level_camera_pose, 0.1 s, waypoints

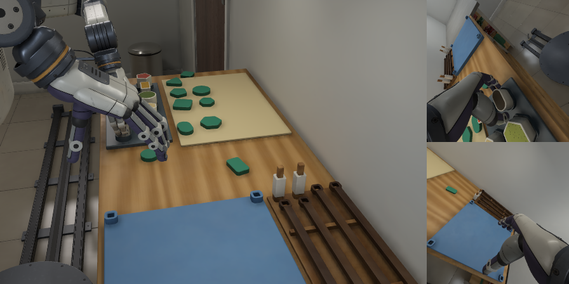R -136 309 500, 0 100 0, 98 0 21, 96, tips 15 -12 123, 21 106 124, 4 106 125, -13 107 122, -28 104 102. L -247 526 993, 15 96 22, -21 -19 96, 60, tips 15 -9 124, 24 -84 125, 7 -84 125, -10 -40 64, -21 -39 58. Base. Camera 582, 0 51 86, 100 1 0
R466577375500600500598500521096t500500500i500500500m500500500r500500500l500500500 L438631498515596522479481596060t500500500i500500500m500500500r500500500l500500500 B500500500

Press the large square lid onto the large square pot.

L440624500515596522479481596071t500505500i500495500m500495500r500500501l500500499 B500501500
